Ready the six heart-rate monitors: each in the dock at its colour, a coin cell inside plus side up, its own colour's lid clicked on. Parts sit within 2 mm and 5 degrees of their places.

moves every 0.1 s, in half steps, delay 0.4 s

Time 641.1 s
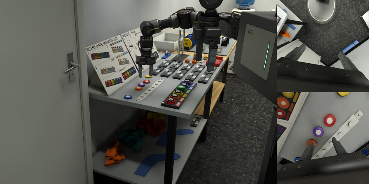C523 R512648663501600499589500545060e570556656 L557570476500600500511500401110e595473427

hold
hold
hold
R503514500
R503528500
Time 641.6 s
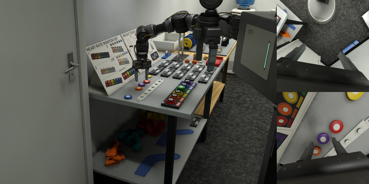C523 R508655666500600500589500545060e562561650 L557570476500600500511500401110e595473427

R503536500
R500532500
R500522500
R499512499
hold
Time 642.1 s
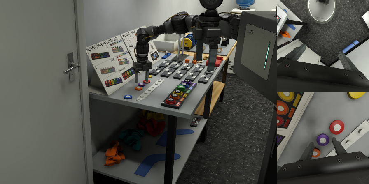C523 R509658666500600500589500545060e562563650 L557570476500600500511500401110e595473427

hold
hold
R500500500500500500460
R500500500500500500460
R500500500500500500460
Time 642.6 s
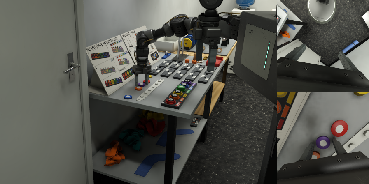C523 R508663666500600500589500545060e561566649 L557570476500600500511500401110e595473427

R500500500501500501460
R500500500501500501490
R501500501500500500490
R501488499500500500490
R501466499
R507442499500500500500
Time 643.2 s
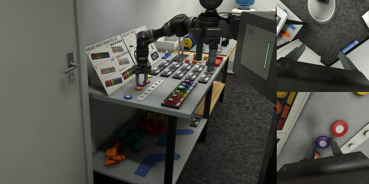C523 R508663666500600500589500545045e561566649 L557570476500600500511500401110e595473427

R521424499499498499500
R550430500499496499500
R583452502500494500500
R609478502500492500500
R617492503499492499500
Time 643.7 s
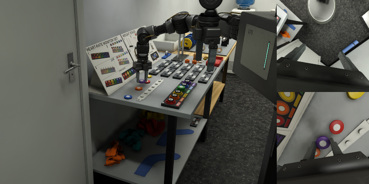C523 R509655666500600500589500545045e563562651 L557570476500600500511500401110e595473427

R619500501499492499500
R617500500499492499500
R619500501499492499500
R619500501499492499500
R619502501500492500500e616512513
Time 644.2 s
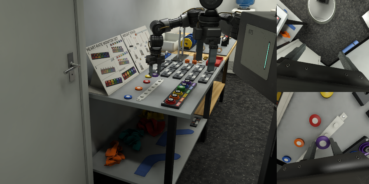C523 R531647666500600500587500550045e586557664 L558570477500600500511500401110e595473427

R617502500500492500500e617506508
R608502501499492499500e605492501
R598502502499494499500e588474497
R575508501500496500500e567472495
R551518499500498500500
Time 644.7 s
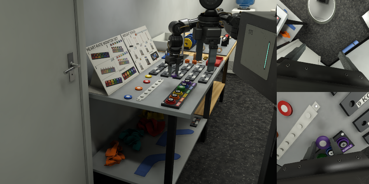C523 R560647667499600501583500556045e614558671 L557570476500600500511500401110e595473427

R528520501
R511514500
R503508500
hold
hold
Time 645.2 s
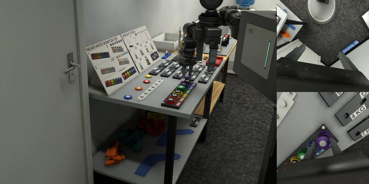C523 R579649667500600500581500559045e634554671 L558570476500600500511500401110e594472427

hold
R497508503
R497516506
R497518506
R499516501500498500500
R500514500
